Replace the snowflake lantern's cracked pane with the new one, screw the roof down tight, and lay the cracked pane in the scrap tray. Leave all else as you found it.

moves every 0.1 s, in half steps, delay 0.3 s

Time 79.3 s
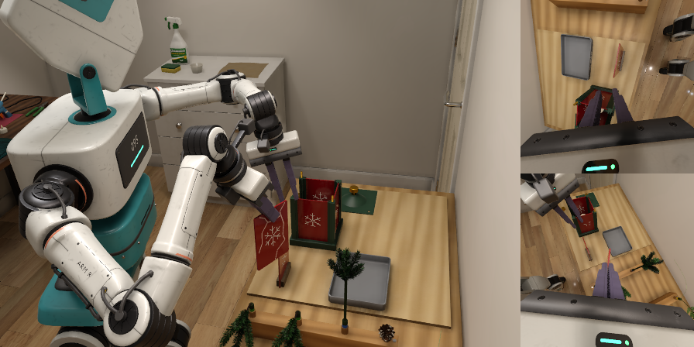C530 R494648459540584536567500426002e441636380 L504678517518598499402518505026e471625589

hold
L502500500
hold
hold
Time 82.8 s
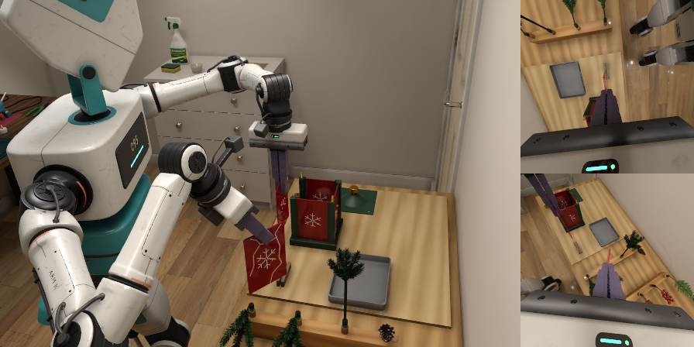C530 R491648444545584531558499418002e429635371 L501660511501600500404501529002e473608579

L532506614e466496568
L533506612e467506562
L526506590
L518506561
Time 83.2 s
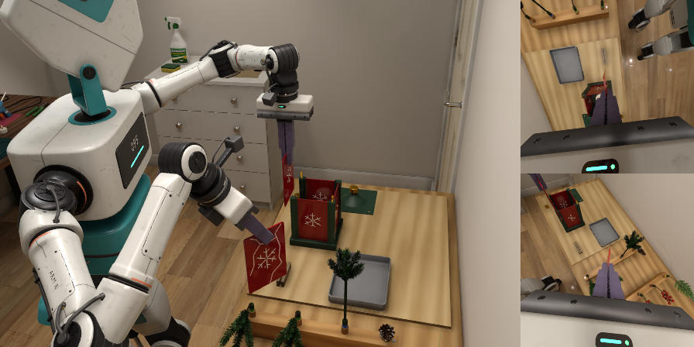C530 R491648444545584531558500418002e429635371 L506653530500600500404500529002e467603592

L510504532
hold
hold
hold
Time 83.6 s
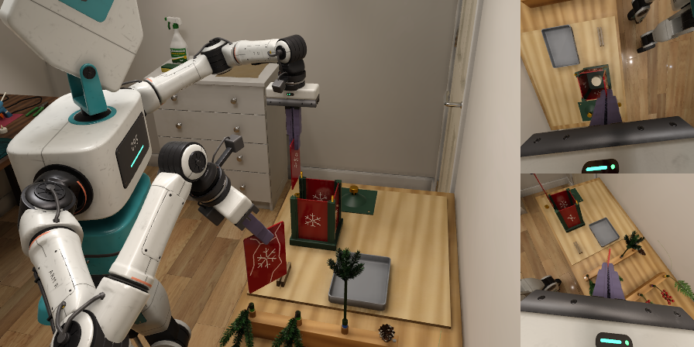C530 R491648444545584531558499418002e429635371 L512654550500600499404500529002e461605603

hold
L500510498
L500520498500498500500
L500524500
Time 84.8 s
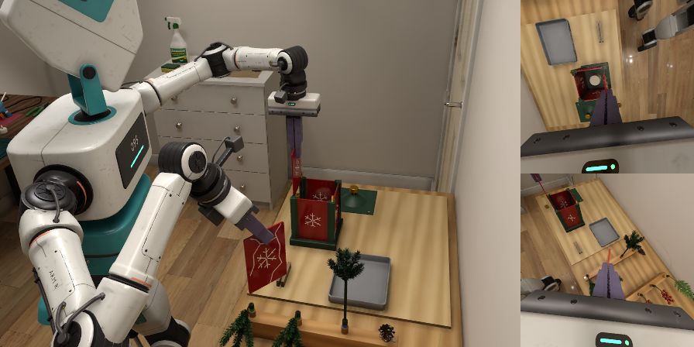C530 R491648444545584531558499418002e429635371 L512661551500600500404500528002e460608604

L500548500
L500558500
L500564500
L500568500
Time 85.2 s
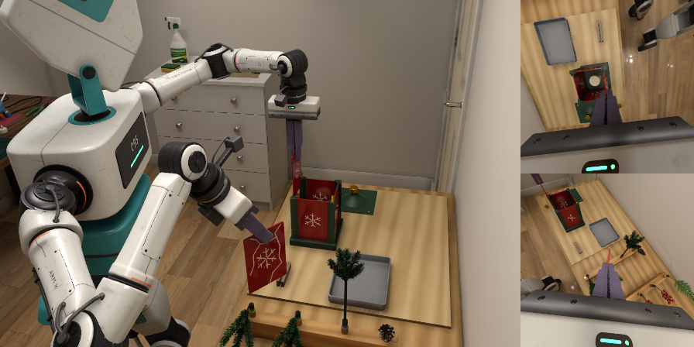C530 R491648444545584531558499418002e429635371 L512665551500600500404500528002e460609605

L500568500
L500568500
L500562500e502516498
L500554500
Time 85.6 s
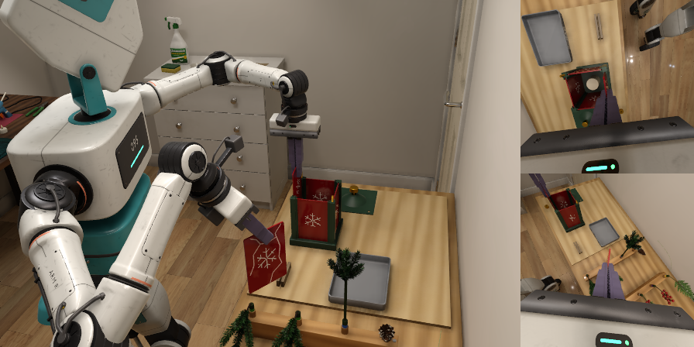C530 R491648444545584531558499418002e429635371 L512679551500600500404500528002e460615606

L500534498
L500516500500500500520
L500504500
hold
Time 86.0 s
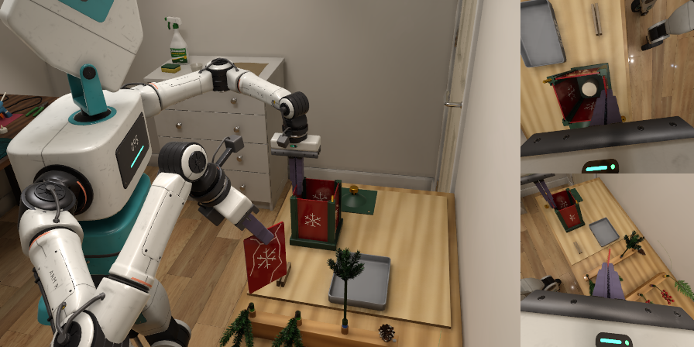C530 R491648444545584531558499418002e429635371 L512693551500600500404500528002e461620606

hold
hold
hold
hold
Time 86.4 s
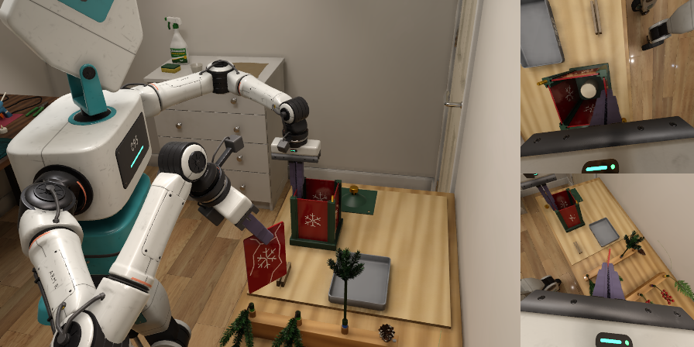C530 R491648444545584531558499418002e429635371 L512695551500600500404500528002e461621606

hold
L500468500
L500434500500498500530
L504412503500488498500
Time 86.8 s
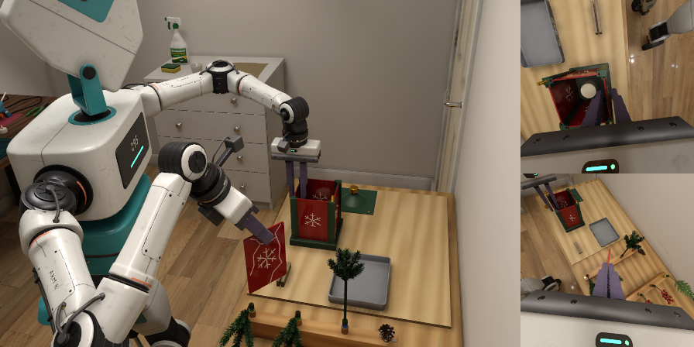C530 R491648444545584531558499418002e429635371 L512695551500600500404500528022e461621606

L512410512498472498500
L542438542495446491500
L573474571490422482500
L591496588485408480500
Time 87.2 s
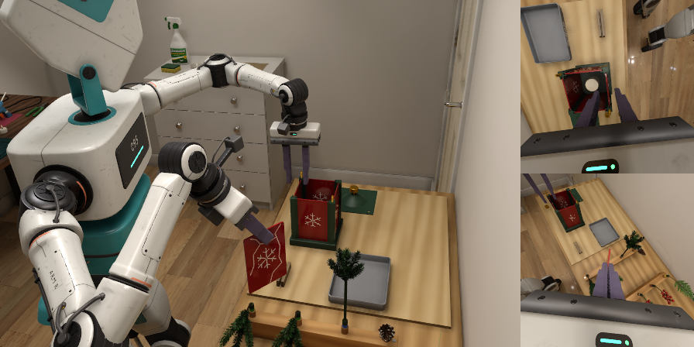C530 R491648444545584531558499418002e429635371 L513680552502600500402501522047e460616606

L594504592479406479500
L593508588477408479500
L589514583475412480500e484510516
L577536571473426480500
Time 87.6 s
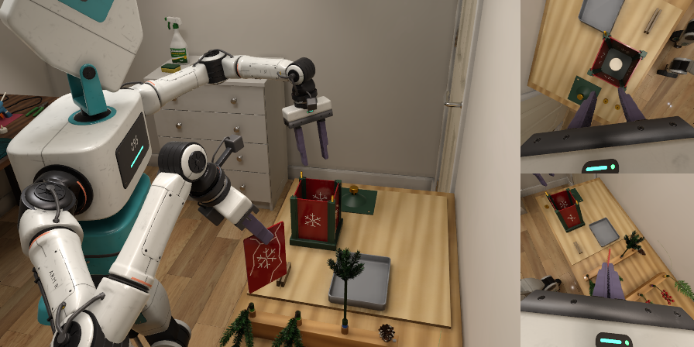C530 R491648444545584531558499418002e429635371 L529674568515599495409512461052e456614611

L563562557475440480500
L545590539477456481500
L529606522480468481500
L518594515486478486500
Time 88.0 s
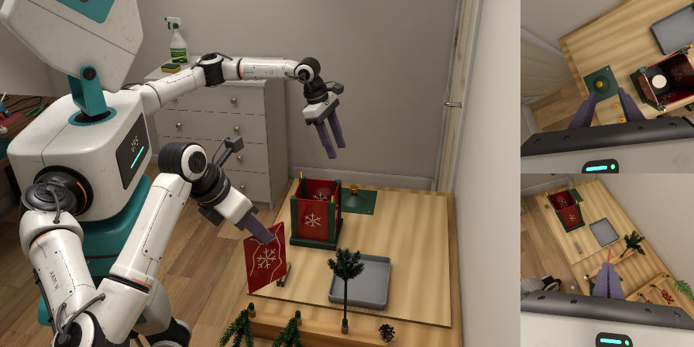C530 R491648444545584531558499418002e429635371 L546680585533594491451509413052e453618614

L511568508490488488500
L506536503495494493500
hold
hold
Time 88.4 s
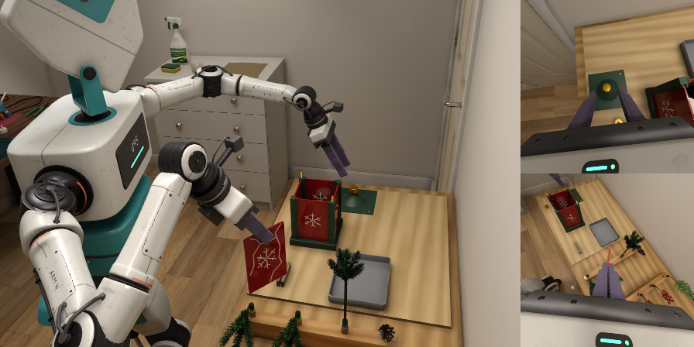C530 R491648444545584531558499418002e429635371 L553700591546588488473501404052e450628617

hold
L511526495
L521550493
L525560491
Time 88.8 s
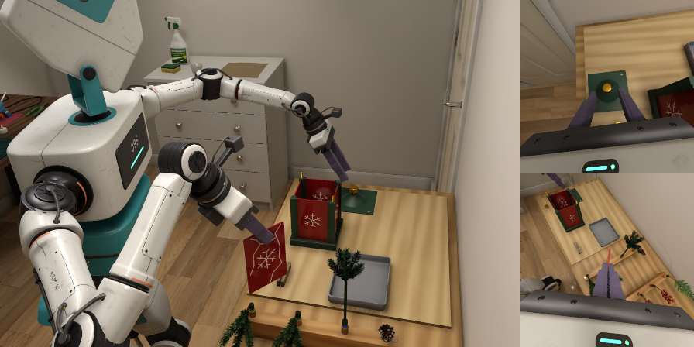C530 R491648444545584531558499418002e429635371 L553703591548587487475500403052e449630618

L527554492
L521540493
L515526496
L508514499
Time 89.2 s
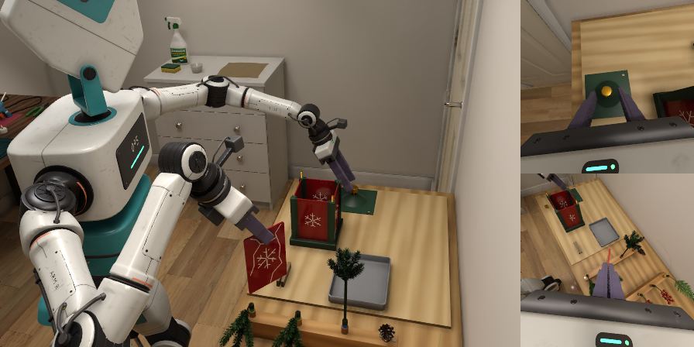C530 R491648444545584531558499418002e429635371 L558713590548587487474500403052e453634613

L502504500
hold
L500498500500500500460
L500500500500500500460
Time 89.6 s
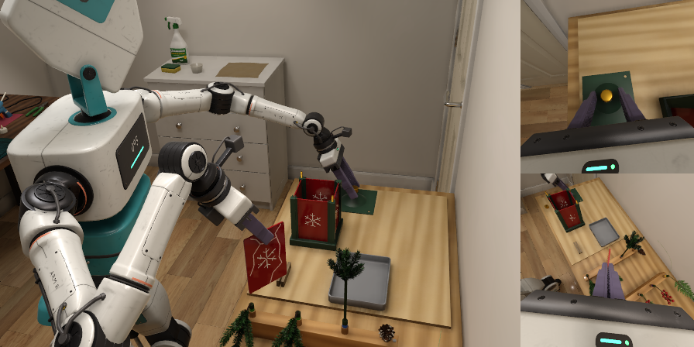C530 R491648444545584531558499418002e429635371 L561719589548587487474500403052e457638608

L500500500500500500460
L500500500500500500460
hold
hold
hold
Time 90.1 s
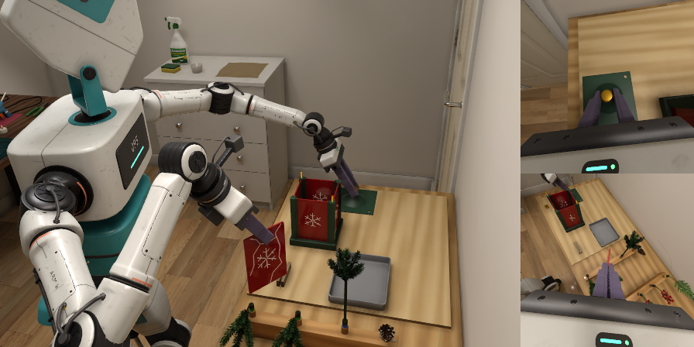C530 R491648444545584531558499418002e429635371 L560718589548587487474500403027e457638608

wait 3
L500478500
L500454500
L502420500
L500396500
L500382500
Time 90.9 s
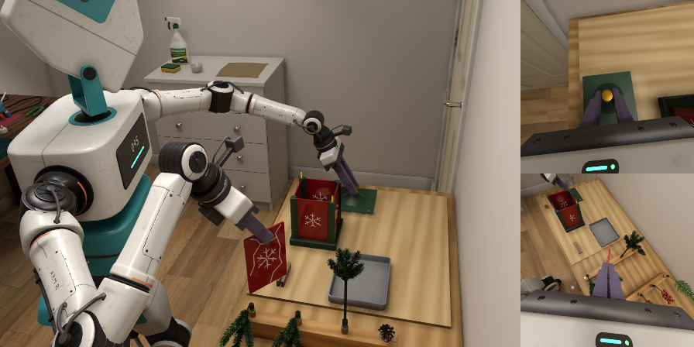C530 R492648444545584531558499418002e429635371 L561715589548587487474500403027e457637609

L500378500e492444513
L497382495
L489392490
L473414476
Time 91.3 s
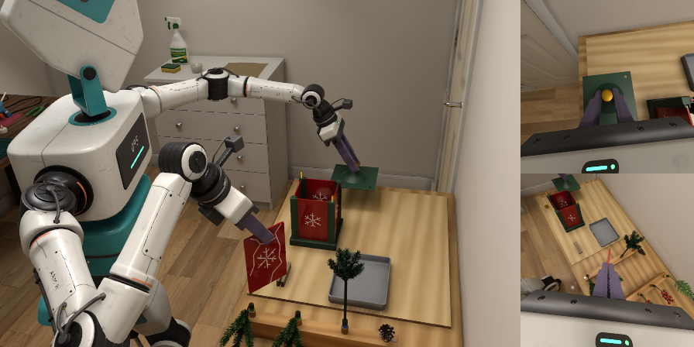C530 R491648444545584531558499418002e429635371 L560692589548587487474500403027e455629612

L456440457
L436470438
L422492426
L414502419
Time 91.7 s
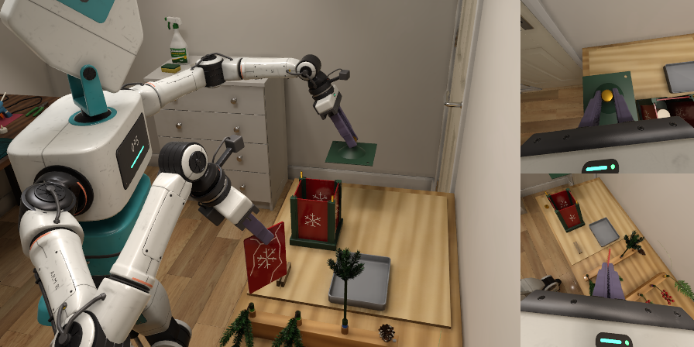C530 R491648444545584531558499418002e429635371 L556671585548587487475500403027e453619615

L416504421
L432504436
L452502457
L477500477
